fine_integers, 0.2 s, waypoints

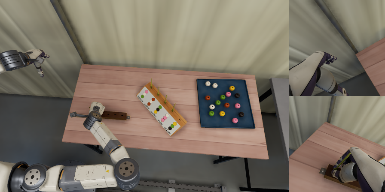R 443 -323 60, 4 29 -96, 99 -16 0, 0, tips 15 38 124, 17 54 125, 6 44 72, -10 40 65, -21 39 58. L 616 -108 306, 0 0 -100, -100 0 0, 96, tips 15 12 123, 21 -106 124, 4 -106 125, -13 -107 122, -28 -104 102. Base. Camera 56 -646 1151, 41 2 -91, 0 -100 -2
44284,-32279,5982,-22256,-19015,-3338,0,1538,3844,12423,1657,5353,12549,627,4386,7249,-1005,4016,6473,-2144,3936,5836,61569,-10837,30568,22214,-22210,-1,9600,1504,1197,12309,2112,-10565,12424,399,-10618,12530,-1256,-10691,12154,-2816,-10436,10223,0,0,0

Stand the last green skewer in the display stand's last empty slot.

44196,-32291,9378,-22335,-19055,-3337,83,1513,4503,12266,1731,4675,12383,627,4386,6949,-1005,4017,6173,-2151,4038,5512,61553,-10837,30582,22215,-22212,1,9600,1504,1197,12309,2112,-10565,12424,399,-10618,12530,-1256,-10691,12154,-2816,-10436,10223,-19,20,3
